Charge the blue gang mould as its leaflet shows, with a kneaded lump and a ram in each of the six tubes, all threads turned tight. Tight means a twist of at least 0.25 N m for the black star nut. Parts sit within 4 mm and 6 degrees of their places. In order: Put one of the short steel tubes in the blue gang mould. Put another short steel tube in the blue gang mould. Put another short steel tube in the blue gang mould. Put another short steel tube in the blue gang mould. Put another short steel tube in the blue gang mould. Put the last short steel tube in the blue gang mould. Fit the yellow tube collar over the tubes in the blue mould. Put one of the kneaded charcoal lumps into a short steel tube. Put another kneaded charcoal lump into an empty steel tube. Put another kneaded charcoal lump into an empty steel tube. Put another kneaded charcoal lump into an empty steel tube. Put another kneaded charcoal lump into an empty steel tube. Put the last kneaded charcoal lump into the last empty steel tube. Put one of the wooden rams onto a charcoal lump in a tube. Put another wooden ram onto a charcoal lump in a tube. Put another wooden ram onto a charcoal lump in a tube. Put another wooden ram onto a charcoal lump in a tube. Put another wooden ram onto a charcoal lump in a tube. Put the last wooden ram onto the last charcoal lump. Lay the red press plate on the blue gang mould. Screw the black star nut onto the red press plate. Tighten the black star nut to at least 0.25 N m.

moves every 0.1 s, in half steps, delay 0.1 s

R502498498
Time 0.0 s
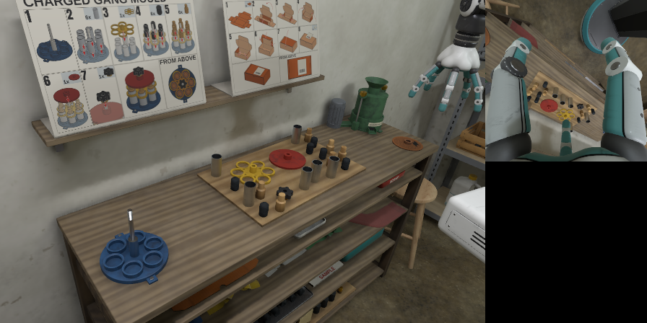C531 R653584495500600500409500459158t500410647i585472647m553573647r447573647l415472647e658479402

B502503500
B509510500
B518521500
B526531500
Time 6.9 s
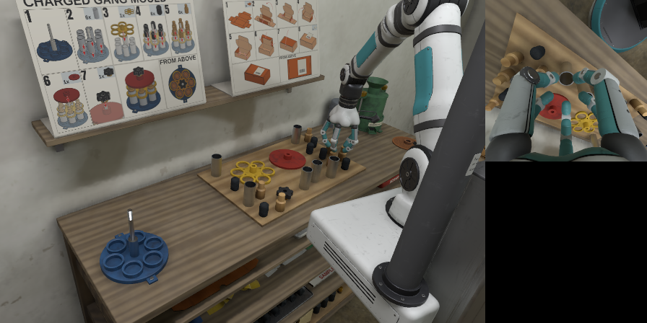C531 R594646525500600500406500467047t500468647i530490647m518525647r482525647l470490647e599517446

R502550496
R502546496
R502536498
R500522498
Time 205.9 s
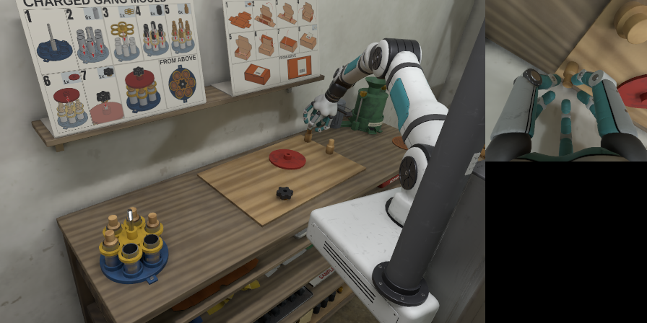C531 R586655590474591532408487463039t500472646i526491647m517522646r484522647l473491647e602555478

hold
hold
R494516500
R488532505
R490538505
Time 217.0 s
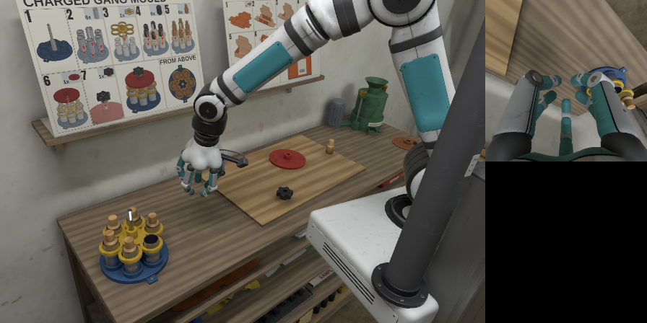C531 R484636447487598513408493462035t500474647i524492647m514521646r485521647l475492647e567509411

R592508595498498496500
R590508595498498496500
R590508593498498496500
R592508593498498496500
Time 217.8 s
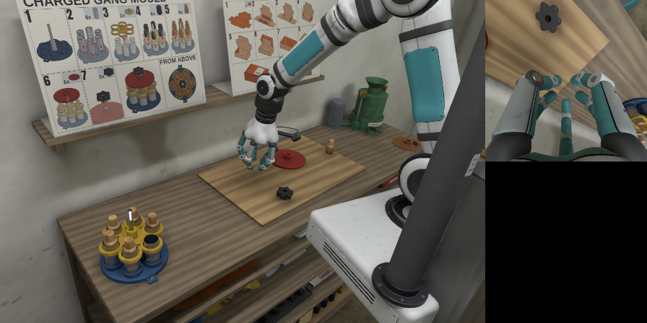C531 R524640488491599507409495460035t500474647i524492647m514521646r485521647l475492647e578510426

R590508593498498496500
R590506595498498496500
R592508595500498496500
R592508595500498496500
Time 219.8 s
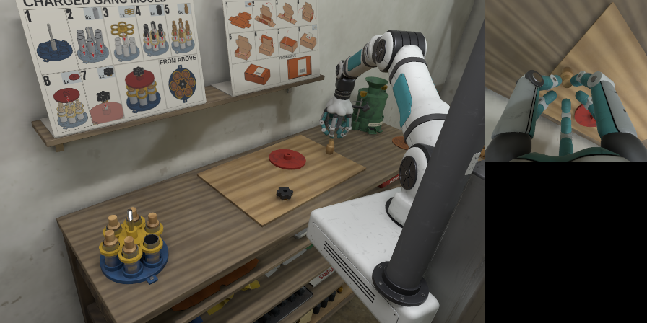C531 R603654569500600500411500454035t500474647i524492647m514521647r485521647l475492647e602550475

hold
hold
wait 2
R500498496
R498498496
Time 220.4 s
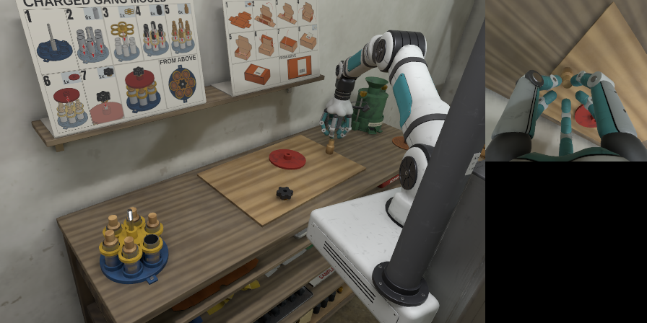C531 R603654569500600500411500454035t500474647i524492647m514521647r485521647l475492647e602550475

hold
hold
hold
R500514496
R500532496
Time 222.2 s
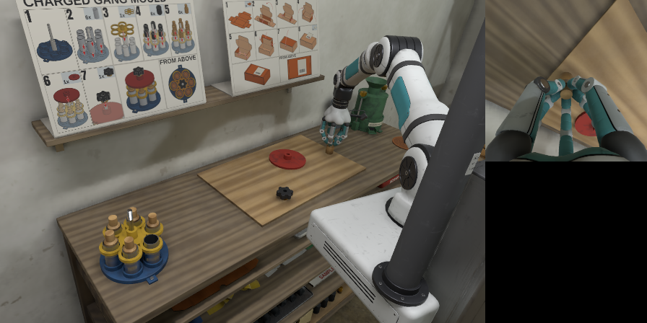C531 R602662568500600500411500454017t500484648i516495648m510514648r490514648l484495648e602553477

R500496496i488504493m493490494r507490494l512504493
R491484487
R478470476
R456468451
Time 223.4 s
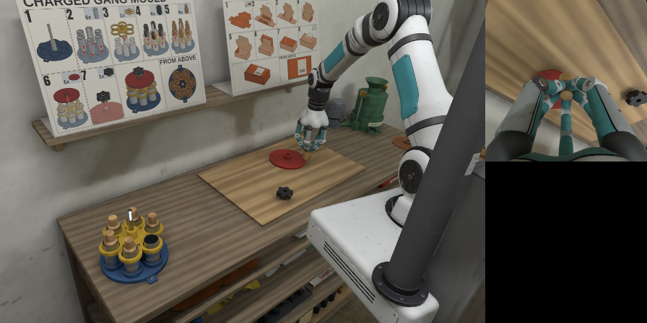C531 R570652534501600501413501451016t500484646i515495646m510513646r490513646l485495646e588526456

R416482406
R416484406498496502500
R416484408498494502500
R416482408
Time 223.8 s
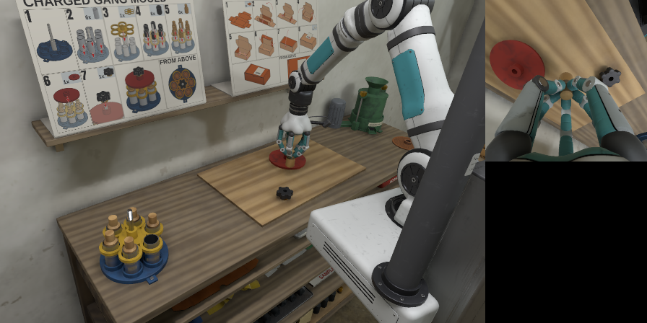C531 R551649515501600500415501448016t500484646i515495646m510513646r490513646l485495646e581518444

R416482406500496500500
R416482406500496500500
R416484408498494502500
R416482408498494502500
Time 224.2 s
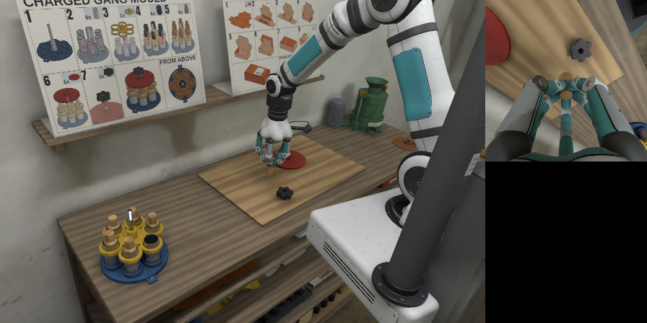C531 R529645492501600501417501445016t500484646i515495646m510513646r490513646l485495646e574513431

R416484408
R416482408498496502500
R416482408498494502500
R416482406
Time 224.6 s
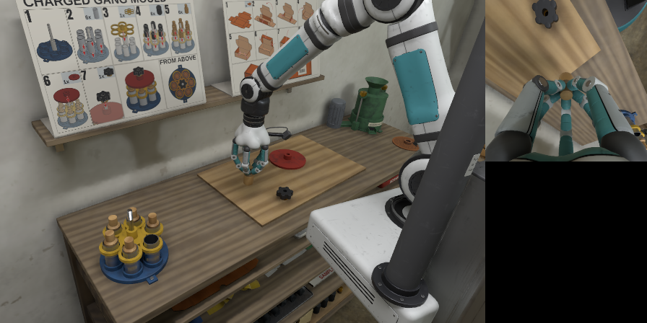C531 R510642473500600500419501442016t500484646i515495646m510513646r490513646l485495646e568512422

R416482406498496500500
R418482408498494500500
R416484408
R416484408500496502500
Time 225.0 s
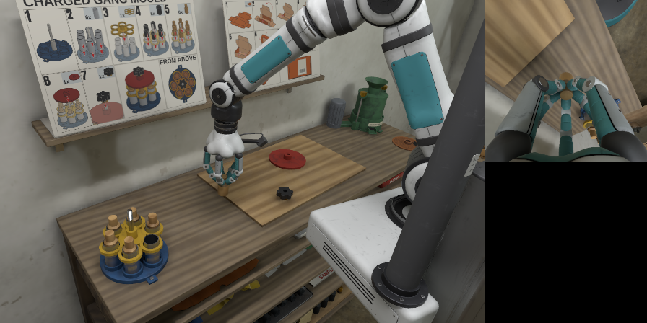C531 R491638453501600500421501439016t500484646i515495646m510513646r490513646l485495646e561513415

R416482406500496502500
R418482406498494502500
R418486408
R423492414498496500500
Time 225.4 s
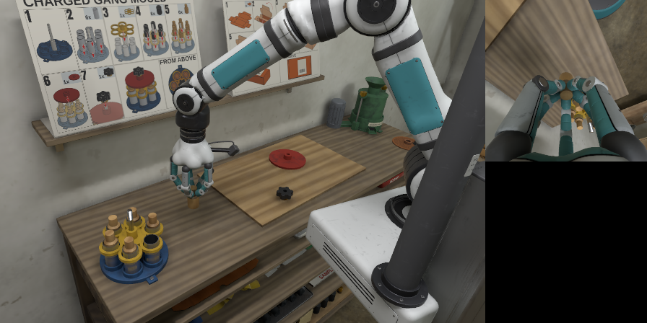C531 R472635433500600500423501436016t500484646i515495646m510513646r490513646l485495646e553517409

R427498420
R440506433
R456514449
R473520468
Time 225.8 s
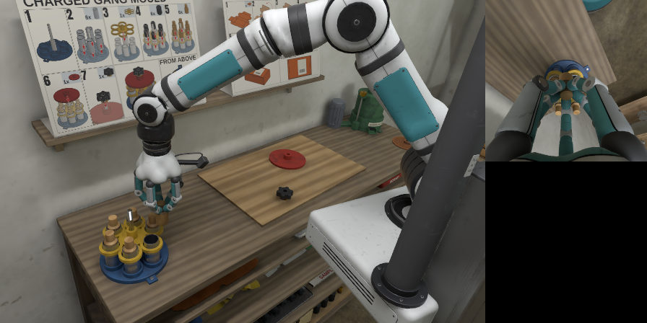C531 R457636417501600500424501435016t500484646i515495646m510513646r490513646l485495646e544523404

R486522481
R495512492500500502500
hold
R502498500i489503494r507491493l511503494
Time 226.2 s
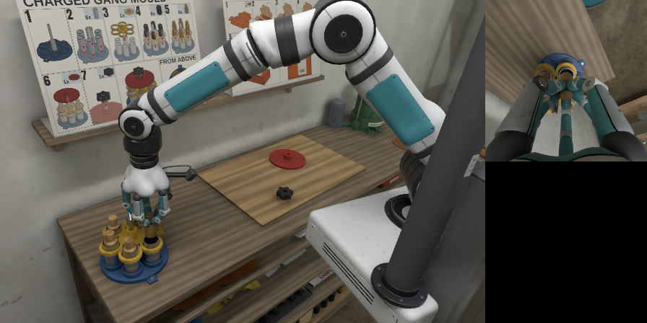C531 R453640414501600500424500435016t500484646i515495646m510513646r490513646l485495646e541525403

hold
hold
hold
hold
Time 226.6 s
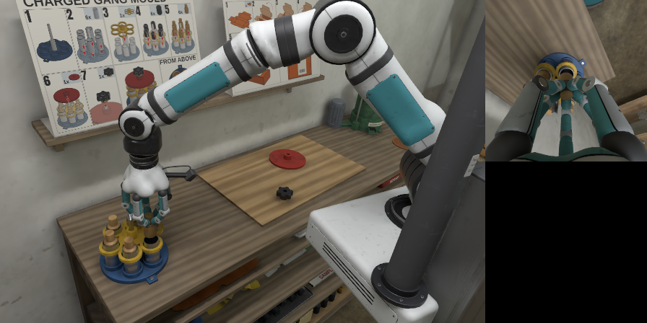C531 R453640414500600500424500435016t500484646i515495646m510513646r491513646l485495646e541525403

hold
hold
hold
R506498500
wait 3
R504508500498500498500
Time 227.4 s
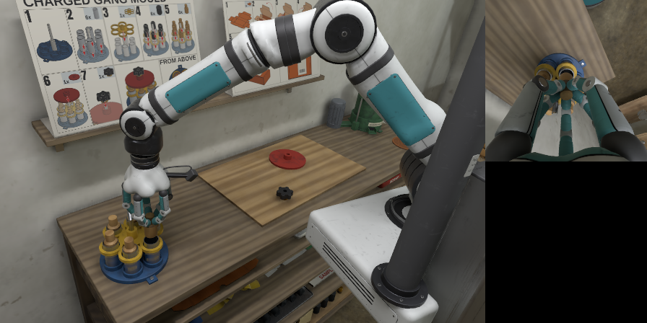C531 R454640414500600500424500435016t500484646i515495646m510513646r491513646l485495646e541525403

R504518500
R504520500m492491493r506491494
R502518498
R504524498
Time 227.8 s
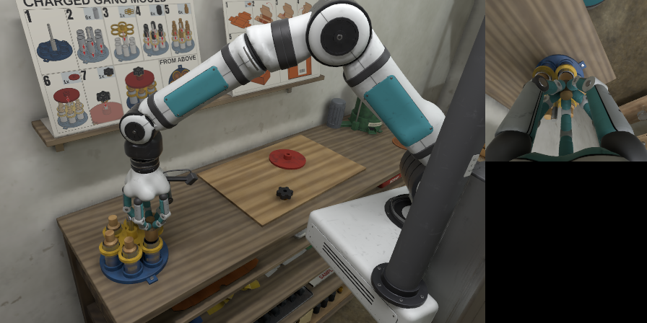C531 R454644414501600499424500435016t500484646i515495646m509513646r490513646l485495646e539527404

R502530500
R502528500
R502520500
R504510500
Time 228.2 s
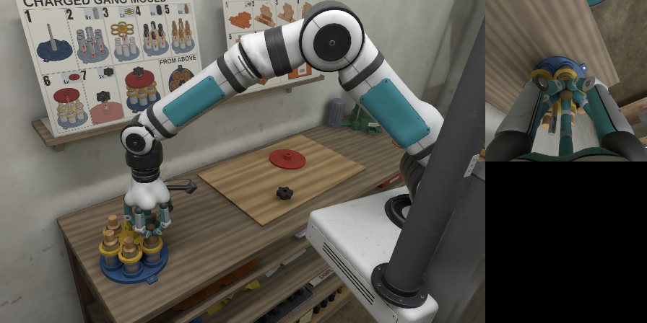C531 R454649414501600499424500435016t500484646i515495646m509513645r490513646l485495646e537529404

hold
hold
hold
Rt500504498i495502497m497495497r504496497l506502497
R502500500t500501500i499500500m500499500r500499500l501500500
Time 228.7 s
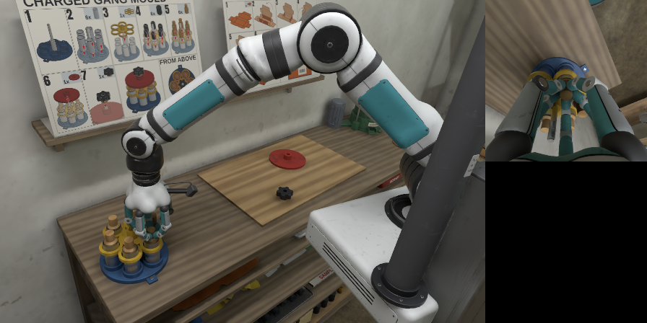C531 R454651414501600499424500435016t500484646i515495646m509513645r490513646l485495646e537530404

Rt500499500i501500500m500501500r500501500l499500500
Rm500501500r499500500
R504498500498500500500t500499499i501500499r499501499l499500499
R504494500t500499499m501501499
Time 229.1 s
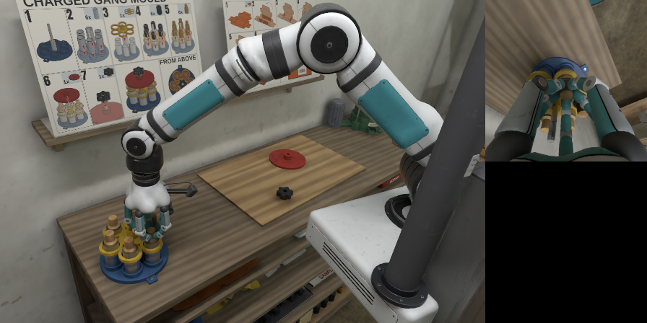C531 R454651414501600499424500435019t500483646i517495646m510515646r489514646l483494647e537530404

R506478504500500500500t500495500i505498500m503504500r497504500l495498500
R513458511t500493500i506498500m505506500r496505500l492497500
R531448538t500494501i506498501m504505501r497505501l494498501
R549452566
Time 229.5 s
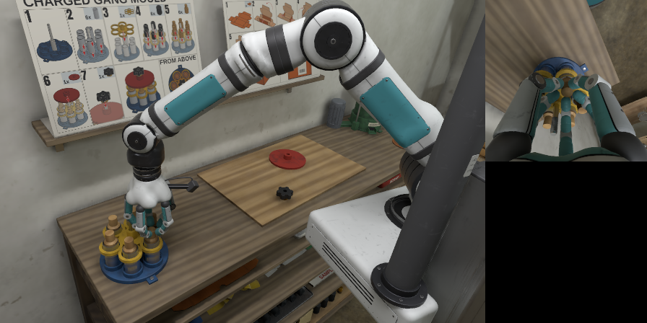C531 R455645416501600499424500435029t500477646i521493646m513519646r486518646l479493646e541525405

R567468587502502500500
R574486596
R576500600504502502500
R576508600504504502500
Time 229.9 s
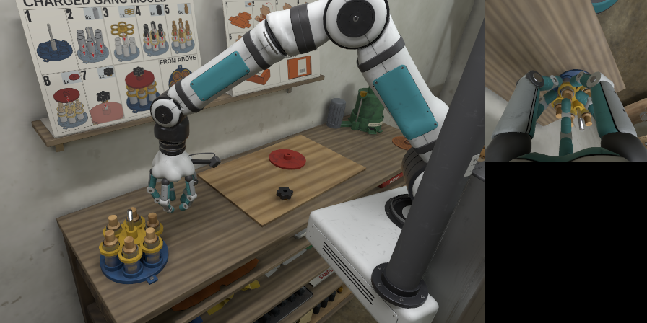C531 R470640435500600499423500436033t500475646i523493647m515520646r486520646l476492647e551519412

R578512600506504502500
R578514600506504502500
R578512600506504502500
R578514600
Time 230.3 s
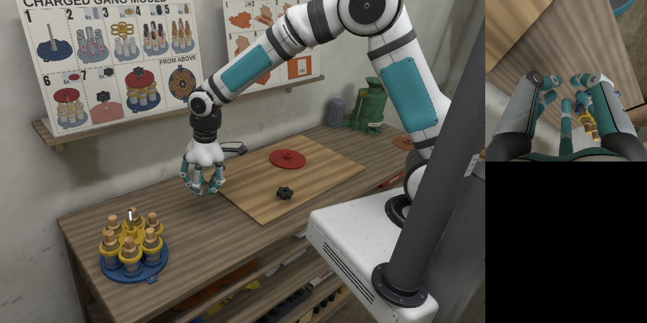C531 R487643457499600503421501438033t500475647i523492647m515520646r486520646l476492647e559516420

R576514600504504502500
R576514600506504502500
R576512600506504502500
R578512598506504502500
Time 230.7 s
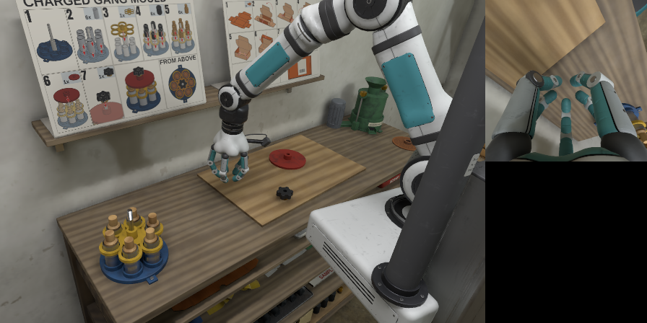C531 R503647479498600506420501440033t500475647i523492647m515520646r486520646l476492647e564516428

R578512598506504500500
R578512600506504500500
R576514600506504502500
R576512600506504502500
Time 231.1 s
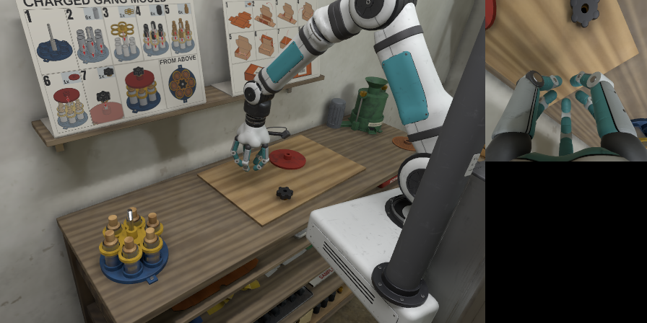C531 R518649498497600508418503442033t500475647i523492647m515520646r486520646l476492647e568518435

R578514600506504502500
R578512600506504502500
R578514600506504500500
R576514598506504500500
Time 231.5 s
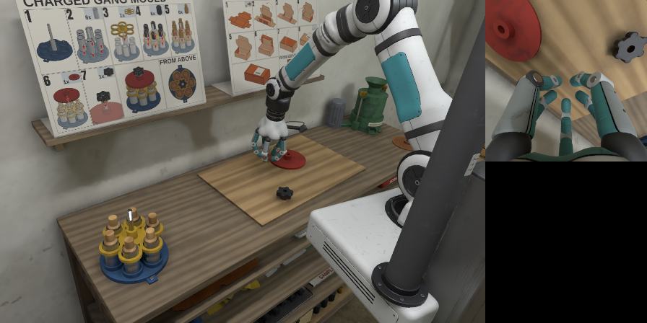C531 R537653522496599512416504445033t500475647i523492647m515520646r486520646l476492647e575524449

R572514595
R567514587504502502500
R556516570
R543516555
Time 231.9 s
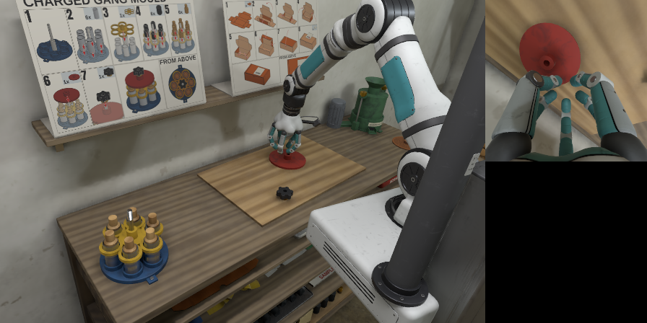C531 R552657542496599515415504447033t500475647i523492647m515520646r486520646l476492647e581531459

R527520536
R518522521
R509514507
hold
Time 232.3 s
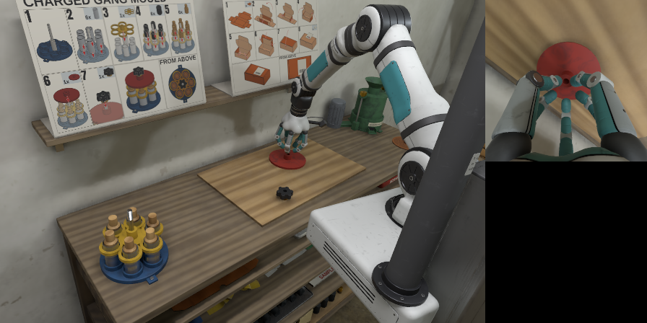C531 R557661549496599515415505447033t500475647i523492647m515520646r486520646l476492647e582535463

hold
hold
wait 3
R500498498
hold
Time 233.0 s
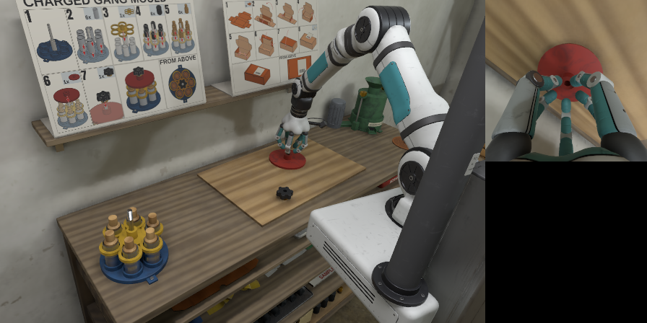C531 R557662549496599515415505447033t500475647i523492647m515520646r486520646l476492647e582535463

hold
hold
R500516500t500496500i504499500m502503500r498503500l497499499
R500534502r497504500l496499499
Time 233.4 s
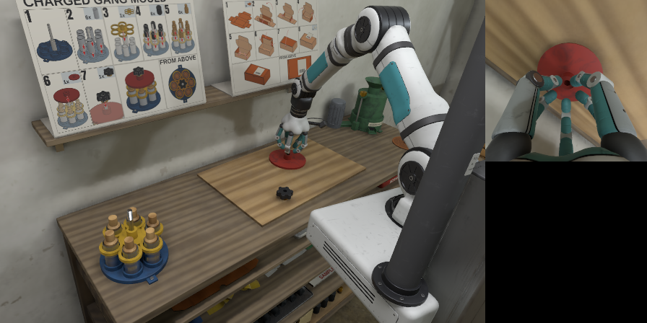C531 R557662549496599516415505447034t500475647i523492647m515520646r486520646l476492647e582535463

R500540502i504499500l496499500
R500532500
R500516500
hold
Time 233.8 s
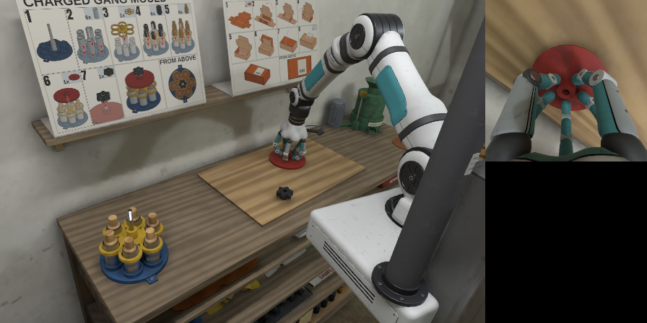C531 R557670550496599515415505447041t500471647i527491647m517523646r483524646l473491647e581540466

R502498498
hold
Rt500502500i498500500m499499500r501499500l502501500
Rt500505500i495502500m497496500r503496500l505502500
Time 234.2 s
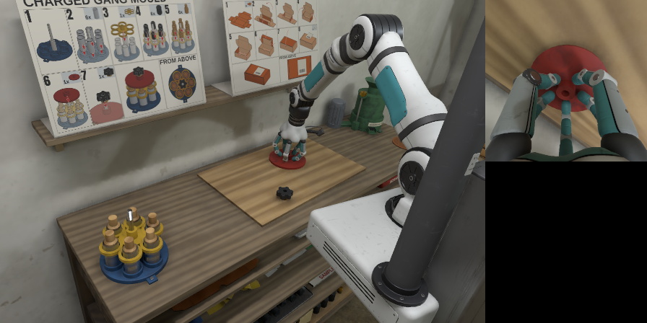C531 R557670550496599515415505447041t500472647i527491647m517523646r483524646l473491647e581540467

R502500500t500508500i491503500m495493500r505493500l509503500
Rt500505500i495502500m494492500r506491500l505502500
Rt500505500i494502500m497496500r503496500l506502500
Rt500499500i495501500m500500499r503496500l501500500
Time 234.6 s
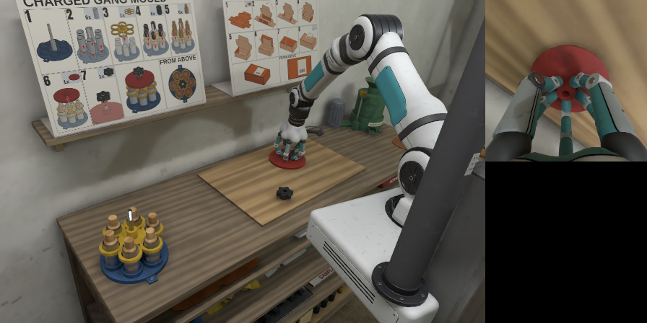C531 R557670550496599515415505447029t500477647i521493647m513518647r487518647l478493647e581541467

Rt500507497i491503496m495493496r504494496l510503496
Rt500512493i484505490m490485490r510487491l517506490
R500498496t500518491i478507486m486480487r514482486l524508485
R491484487t500516491m487481487r513482487
R480470472l522508486
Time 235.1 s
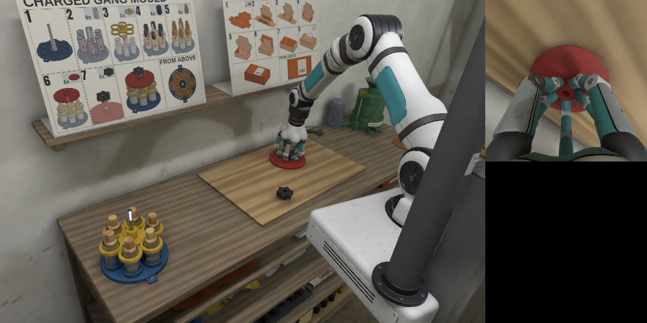C531 R556670549496599515415505447025t500479646i519494646m512517646r489516646l481493647e581540466

R458462449l521507487
R438462425
R425462412
R420462406498500500500
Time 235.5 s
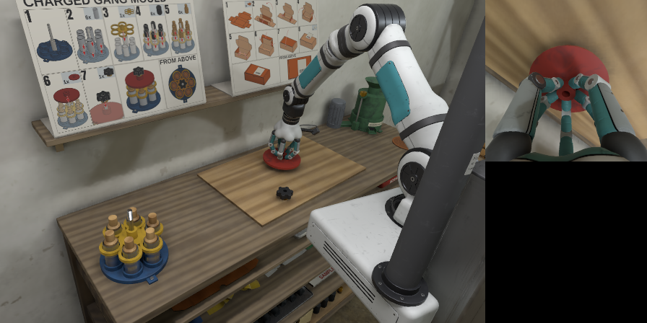C531 R545663537496599516415505447025t500479646i519494646m512517646r489516646l481493646e575530456

R420462404
R420462402
R422462402
R422462404498500500500t500515492i478506486m488480487l520508487
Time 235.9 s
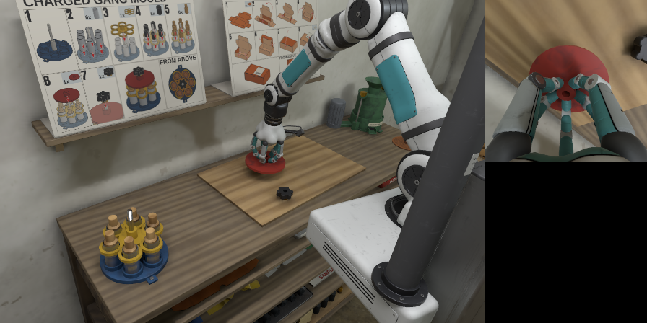C531 R527656517496599515415505447025t500479646i519494646m512517646r489516646l481493646e569522443

R420460404
R420460404498500500500
R422462404
R420462404
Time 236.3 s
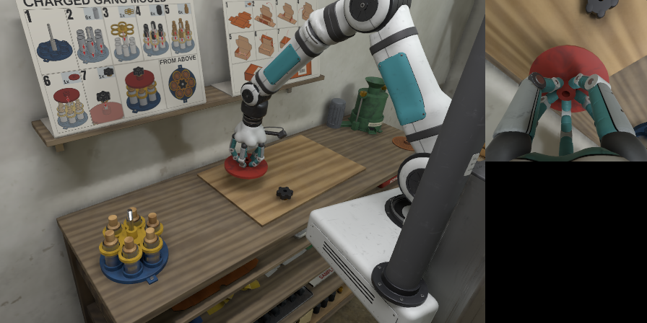C531 R512649499497599515415505447025t500479646i519494646m512517646r489517646l481494646e566518434

R420460404498500500500
R420460404
R420462404
R422462404
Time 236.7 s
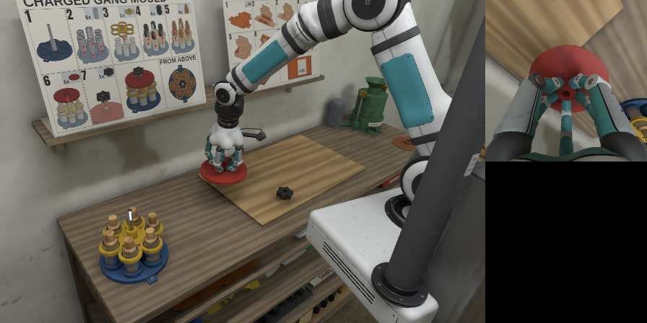C531 R491641476497599514415505447025t500479646i519494646m512517646r489517646l481494646e560516421

R422460406496500500500
R422460404m489480487r511482488l520508488
R420460404
R420460404
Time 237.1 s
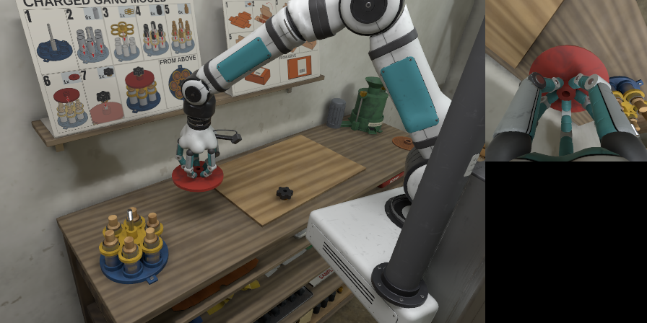C531 R475634458498599513415505447025t500479646i519494646m512517646r489516646l481494646e556516416

R420462404
R422466404
R424474408
R429484413498502502500
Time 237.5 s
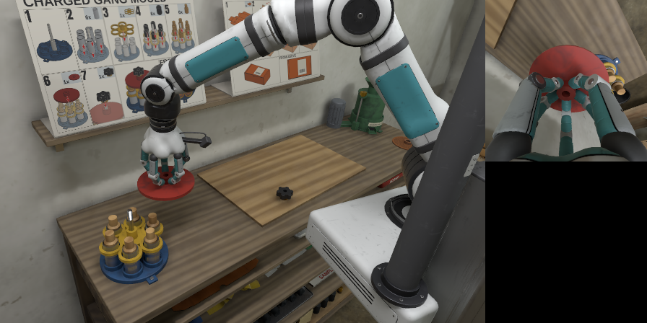C531 R455626435498599513415505447025t500479646i519494646m512517646r489516646l481494646e546521407

R442498428
R457508443
R473516464
R486520479
